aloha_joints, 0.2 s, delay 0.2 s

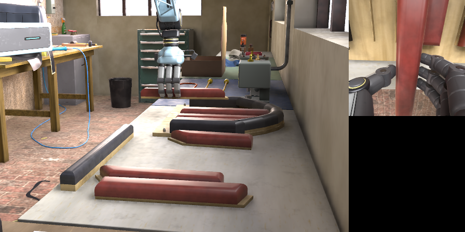R joints -43 76 56 74 114 -66 5, 318 763 102, 3 -4 -100, 22 -97 5, 40, tips 0 -32 174, 30 32 178, 0 31 177, -30 31 177. Torso joints 724. Camera 1007 -845 394, -38 90 -22, 92 39 0
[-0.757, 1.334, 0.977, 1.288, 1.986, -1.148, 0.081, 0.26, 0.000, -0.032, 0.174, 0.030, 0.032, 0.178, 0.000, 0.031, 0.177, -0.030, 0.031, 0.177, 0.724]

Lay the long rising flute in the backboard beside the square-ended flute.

[-0.760, 1.389, 0.976, 1.247, 1.984, -1.133, 0.030, 0.16, 0.000, -0.006, 0.165, 0.030, 0.015, 0.173, 0.000, 0.016, 0.173, -0.030, 0.016, 0.174, 0.724]
